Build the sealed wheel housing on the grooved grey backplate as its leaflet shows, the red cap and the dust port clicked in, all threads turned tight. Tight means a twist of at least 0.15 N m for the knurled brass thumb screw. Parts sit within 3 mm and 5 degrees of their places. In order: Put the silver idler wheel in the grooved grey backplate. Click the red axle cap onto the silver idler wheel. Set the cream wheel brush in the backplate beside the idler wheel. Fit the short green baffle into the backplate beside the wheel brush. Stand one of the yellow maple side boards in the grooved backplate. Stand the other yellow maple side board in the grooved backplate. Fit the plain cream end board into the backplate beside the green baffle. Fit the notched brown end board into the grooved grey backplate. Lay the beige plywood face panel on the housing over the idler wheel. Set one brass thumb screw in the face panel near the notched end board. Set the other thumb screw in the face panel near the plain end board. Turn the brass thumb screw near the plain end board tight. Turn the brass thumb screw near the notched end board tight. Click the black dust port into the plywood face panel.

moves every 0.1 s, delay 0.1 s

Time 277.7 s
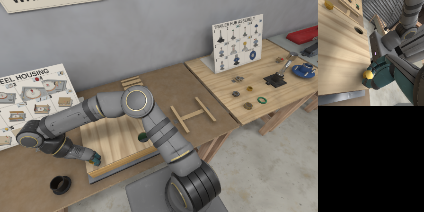C551 R441645302500600500598500478021t513522604i518556605m503555605e490585322

R501499501500537500500t500504499i500498499m500499499e514501511
R501499501500553500500t501515496i499493497m500497498
R501499501500566501500t503524492i499488495m500494497
R501499500500571500500t503518495i499491498m500495499
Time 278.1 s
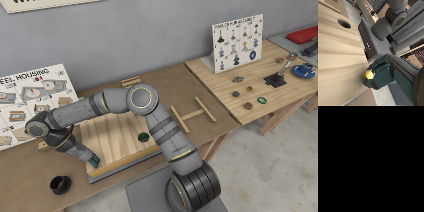C551 R442645302500600501582500443018t512523604i518554604m503553604e493585325

R501499500499574500500t503519494i499489497m501494498
R501499500499574500500t504521493i499487496
R501499500499575500500t504524491i499486495m501493497e559473503
R501499500499574500500m500493497
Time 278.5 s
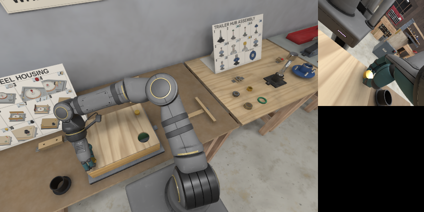C551 R441645302500600501518501402017t512523604i518554605m504553605e507580329

R501499500499574500500
R501499500500574501500
R501499500500575500500
R501499500500575500500
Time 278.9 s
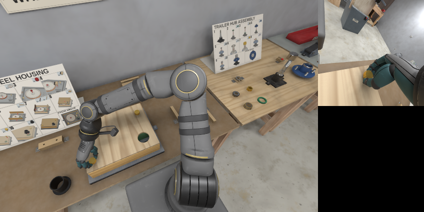C551 R441645302500600500442500418017t512524604i518554605m503553605e524569326

R501499500500574500500
R501499500500570501500
R501500500500552501500
R501500501500531501500
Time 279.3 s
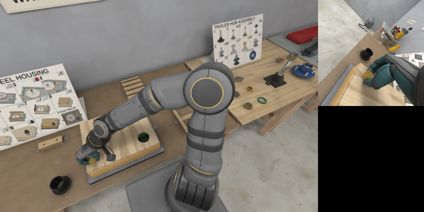C551 R441645302501600500402501482017t511524604i517554605m503553605e529553306

hold
hold
hold
hold
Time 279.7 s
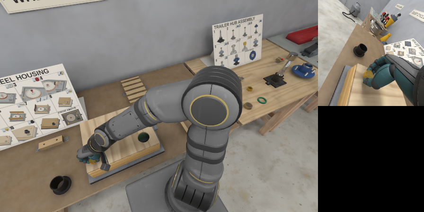C551 R441646302500600500400500501017t512524604i517554605m503553605e527548295

R501499500500498500500t504515495i500490497m500495498
R501499500500497500500t501505499i500497499m500498499
R501499500500492500500t500499500i500501500m500501500
R500499500500485500500t500499500m500501500
R500499500500468500500t500498500i500501500m500502500
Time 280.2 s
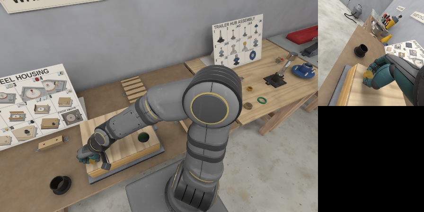C551 R441645302500600500400500497020t512523604i518556605m503554605e527548296

R500499500500450500500t500498500i500502500m500502500
R500500501500437500500t500496500i500504500m500505500e502546573
R501501502500431500500t500496500i500503500
R501502502500429500500t501497500m501503500
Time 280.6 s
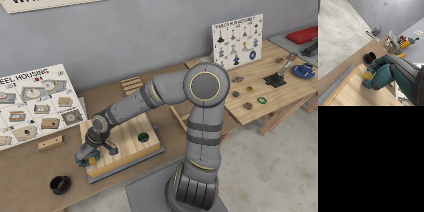C551 R441645302500600500414500449027t512519604i518559605m503558605e530557312

R501501502500428500500t501499500
R501501501500427500500
R501501501500427499500
R501500501500427499500
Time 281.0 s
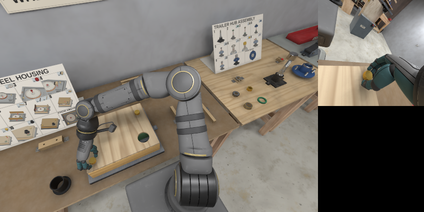C551 R441645302499600500474500403030t512517604i518560605m504560605e521572328

R502500501500428499500
R501499500500428500500
R501499500500428500500
R501498500501428500500
